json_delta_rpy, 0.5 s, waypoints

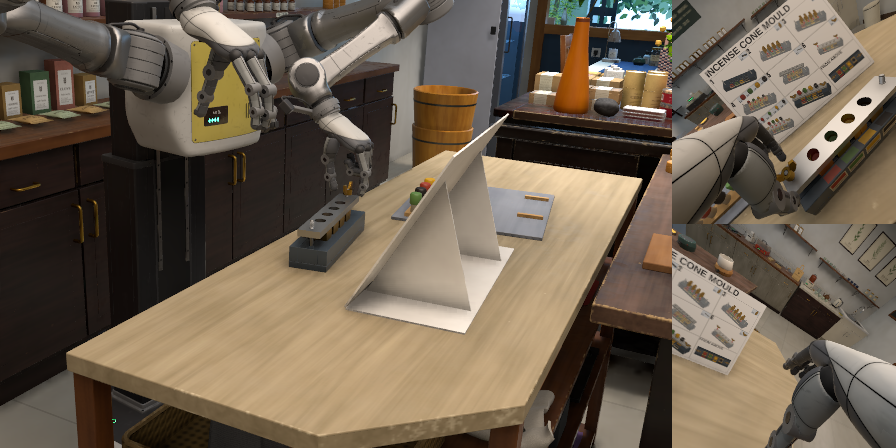R 561 -451 1144, 0 0 -100, 100 0 0, 104, tips 9 -10 133, 25 112 135, 6 113 135, -11 113 131. L 463 -14 932, 1 1 -100, -99 -12 -1, 29, tips 13 -19 134, 16 -82 135, 7 -47 80, -11 -44 71. Base. Camera 1300 -1254 1337, -54 78 -31, 81 58 4

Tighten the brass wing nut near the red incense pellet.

{"right": {"position": {"x": 0.1, "y": 0.0, "z": -0.1}, "thumb": {"thumb_x": 0.0, "thumb_y": 0.1, "thumb_z": 0.0}, "index": {"index_x": 0.0, "index_y": -0.1, "index_z": 0.0}, "middle": {"middle_x": 0.1, "middle_y": 0.0, "middle_z": 0.0}, "ring": {"ring_x": 0.0, "ring_y": -0.1, "ring_z": 0.0}}, "left": {"position": {"x": -20.8, "y": -18.4, "z": 7.0}, "rotation": {"roll": -0.5, "pitch": 0.8, "yaw": 0.0}, "thumb": {"thumb_x": 0.4, "thumb_y": -0.7, "thumb_z": 0.0}, "index": {"index_x": -0.1, "index_y": 0.7, "index_z": 0.0}, "middle": {"middle_x": -0.1, "middle_y": 0.0, "middle_z": 0.4}, "ring": {"ring_x": 0.0, "ring_y": 0.2, "ring_z": -0.1}}}
